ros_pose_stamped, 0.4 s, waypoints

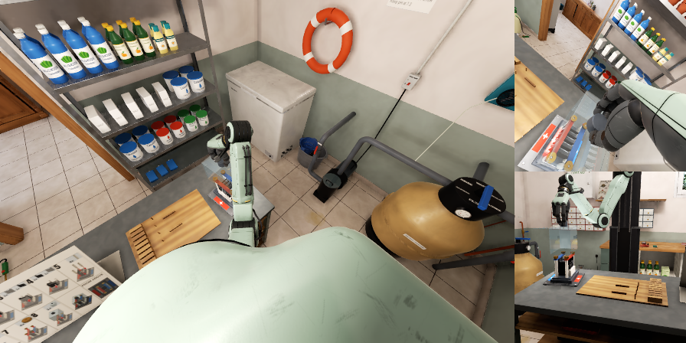R 555 -257 335, 0 -1 -100, 99 11 0, 32, tips 19 29 149, 31 79 150, 8 80 150, -14 52 67. Base. Camera 84 -49 940, 43 -39 -82, -67 -74 0
pose: {position: {x: 0.5553, y: -0.2571, z: 0.3353}, orientation: {x: 0.667, y: 0.745, z: -0.002, w: 0.003}}
gripper: {position: 0.0317}
thumb: {thumb_x: 0.0190, thumb_y: 0.0289, thumb_z: 0.1485}
index: {index_x: 0.0314, index_y: 0.0794, index_z: 0.1503}
middle: {middle_x: 0.0078, middle_y: 0.0799, middle_z: 0.1497}
ring: {ring_x: -0.0135, ring_y: 0.0521, ring_z: 0.0674}
base: {forward: 0.0000, left: 0.0000, turn_left: 0.000}

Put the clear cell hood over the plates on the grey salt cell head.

pose: {position: {x: 0.5553, y: -0.2576, z: 0.2553}, orientation: {x: 0.678, y: 0.735, z: -0.002, w: -0.001}}
gripper: {position: 0.0172}
thumb: {thumb_x: 0.0210, thumb_y: 0.0485, thumb_z: 0.1443}
index: {index_x: 0.0284, index_y: 0.0664, index_z: 0.1463}
middle: {middle_x: 0.0076, middle_y: 0.0720, middle_z: 0.1471}
ring: {ring_x: -0.0135, ring_y: 0.0523, ring_z: 0.0673}
base: {forward: -0.0001, left: 0.0000, turn_left: 0.000}
